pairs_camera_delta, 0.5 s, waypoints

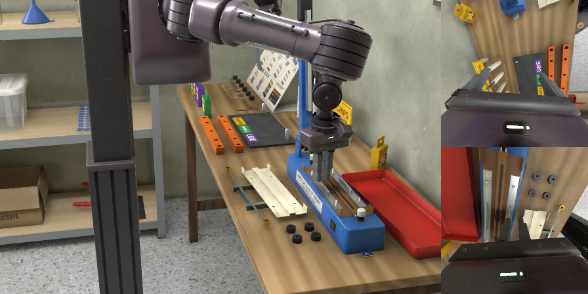R 247 68 1427, 1 92 38, -89 18 -41, 15. L 178 -259 1782, 22 93 31, -97 18 15, 110. Base. Camera 726, -1 -92 -38

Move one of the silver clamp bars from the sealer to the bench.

R: position x=+11 y=+3 z=+25 rotation rx=+0.4 ry=+14.0 rz=+5.5 | L: position x=-1 y=+0 z=+0 | base forward=+0 left=+0 turn_left=+0.0
